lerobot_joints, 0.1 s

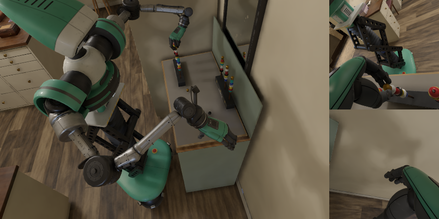R joints 70 41 -57 95 -131 83 -136, 578 -173 1158, 0 0 -100, 100 0 0, 96, tips 15 -12 123, 21 106 124, 4 106 125, -13 107 122, -28 104 102. L joints -39 88 28 82 115 -107 -138, 271 522 1047, -1 -1 -100, 64 77 -1, 9, tips 15 -34 124, 24 -58 125, 6 -59 126, -10 -43 56, -22 -42 51. Torso joints 394. Base. Camera 580 -575 1865, -25 57 -78, 96 23 -14
{"right_j1.pos": 70.0, "right_j2.pos": 41.4, "right_j3.pos": -57.1, "right_j4.pos": 95.3, "right_j5.pos": -130.7, "right_j6.pos": 83.1, "right_j7.pos": -136.2, "right_grip.pos": 100, "right_thumb_x.pos": 14.9, "right_thumb_y.pos": -12.0, "right_thumb_z.pos": 123.1, "right_index_x.pos": 21.1, "right_index_y.pos": 105.6, "right_index_z.pos": 124.2, "right_middle_x.pos": 3.9, "right_middle_y.pos": 106.3, "right_middle_z.pos": 125.3, "right_ring_x.pos": -12.5, "right_ring_y.pos": 106.7, "right_ring_z.pos": 121.6, "right_little_x.pos": -28.2, "right_little_y.pos": 104.4, "right_little_z.pos": 102.2, "left_j1.pos": -38.8, "left_j2.pos": 88.4, "left_j3.pos": 27.9, "left_j4.pos": 81.6, "left_j5.pos": 115.3, "left_j6.pos": -106.9, "left_j7.pos": -137.9, "left_grip.pos": 9, "left_thumb_x.pos": 14.8, "left_thumb_y.pos": -34.4, "left_thumb_z.pos": 124.4, "left_index_x.pos": 24.2, "left_index_y.pos": -57.9, "left_index_z.pos": 125.2, "left_middle_x.pos": 6.4, "left_middle_y.pos": -58.6, "left_middle_z.pos": 125.5, "left_ring_x.pos": -9.8, "left_ring_y.pos": -42.9, "left_ring_z.pos": 55.6, "left_little_x.pos": -21.9, "left_little_y.pos": -42.0, "left_little_z.pos": 50.8, "t1.pos": 394.4, "forward.pos": 0.0, "left.pos": 0.0, "turn_left.pos": 0.0}

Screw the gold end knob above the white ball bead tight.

{"right_j1.pos": 70.0, "right_j2.pos": 41.5, "right_j3.pos": -57.1, "right_j4.pos": 95.4, "right_j5.pos": -130.7, "right_j6.pos": 83.1, "right_j7.pos": -136.1, "right_grip.pos": 100, "right_thumb_x.pos": 14.9, "right_thumb_y.pos": -12.0, "right_thumb_z.pos": 123.1, "right_index_x.pos": 21.1, "right_index_y.pos": 105.6, "right_index_z.pos": 124.3, "right_middle_x.pos": 3.9, "right_middle_y.pos": 106.3, "right_middle_z.pos": 125.3, "right_ring_x.pos": -12.6, "right_ring_y.pos": 106.7, "right_ring_z.pos": 121.6, "right_little_x.pos": -28.2, "right_little_y.pos": 104.3, "right_little_z.pos": 102.2, "left_j1.pos": -38.4, "left_j2.pos": 87.3, "left_j3.pos": 28.5, "left_j4.pos": 81.4, "left_j5.pos": 115.3, "left_j6.pos": -106.9, "left_j7.pos": -135.8, "left_grip.pos": 7, "left_thumb_x.pos": 15.8, "left_thumb_y.pos": -34.4, "left_thumb_z.pos": 124.4, "left_index_x.pos": 24.2, "left_index_y.pos": -58.9, "left_index_z.pos": 125.2, "left_middle_x.pos": 5.4, "left_middle_y.pos": -58.6, "left_middle_z.pos": 125.5, "left_ring_x.pos": -9.8, "left_ring_y.pos": -42.8, "left_ring_z.pos": 56.6, "left_little_x.pos": -21.6, "left_little_y.pos": -42.0, "left_little_z.pos": 50.8, "t1.pos": 394.4, "forward.pos": 0.1, "left.pos": 0.0, "turn_left.pos": 0.0}
